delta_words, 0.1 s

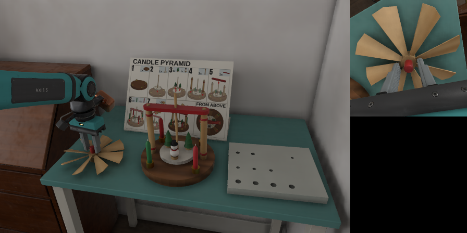R -307 543 788, 0 100 0, -91 0 41, 36. Camera 1394, -2 48 88, 100 4 0

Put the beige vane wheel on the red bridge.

R down 2 tipaway 0
